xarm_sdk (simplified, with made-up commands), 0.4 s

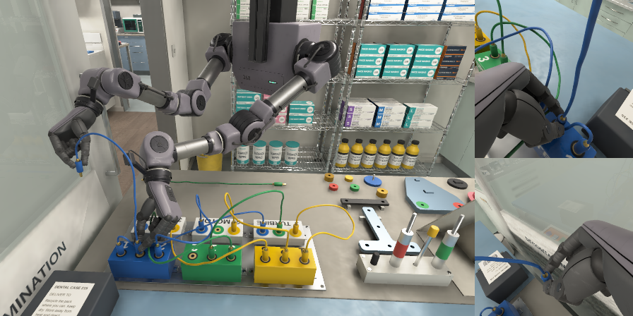R 767 -27 221, 19 68 -71, 91 -39 -13, 1, tips 13 35 124, 21 56 126, 5 45 63, -12 43 56, -28 40 51. L 753 177 87, 71 -2 -70, 15 -97 17, 0, tips 12 -34 124, 21 -54 126, 5 -44 64, -12 -42 57, -28 -40 52. Base. Camera 952 608 537, -67 -56 -48, -64 77 1
right.set_servo_cartesian([767.2, -26.6, 221.4, -169.8, -44.0, 59.8])
right.set_gripper_position(10)
right.move_thumb(12.9, 34.6, 124.1)
right.move_index(21.2, 56.0, 125.6)
right.move_middle(5.0, 45.3, 62.6)
right.move_ring(-11.8, 42.7, 56.1)
right.move_little(-27.7, 40.0, 51.0)
left.set_servo_cartesian([753.2, 177.3, 86.8, 166.2, -43.5, 18.1])
left.set_gripper_position(1)
left.move_thumb(11.9, -33.8, 124.4)
left.move_index(21.0, -54.0, 126.0)
left.move_middle(5.0, -44.0, 64.4)
left.move_ring(-11.7, -42.1, 57.3)
left.move_little(-27.6, -39.7, 51.8)
base.move(0.0, 0.0, 0.0)

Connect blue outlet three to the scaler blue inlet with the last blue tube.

right.set_servo_cartesian([766.9, -26.6, 221.6, -169.9, -44.1, 59.8])
right.set_gripper_position(0)
right.move_thumb(16.1, 43.7, 121.6)
right.move_index(20.2, 46.3, 121.8)
right.move_middle(5.0, 45.4, 62.5)
right.move_ring(-11.6, 42.6, 56.2)
right.move_little(-27.3, 39.2, 51.6)
left.set_servo_cartesian([754.2, 175.2, 104.3, 167.7, -43.7, 17.0])
left.set_gripper_position(111)
left.move_thumb(15.8, -27.7, 124.5)
left.move_index(22.2, -66.4, 125.1)
left.move_middle(5.0, -43.8, 73.4)
left.move_ring(-11.6, -40.0, 65.5)
left.move_little(-27.2, -37.8, 59.9)
base.move(-0.1, -0.1, 0.0)
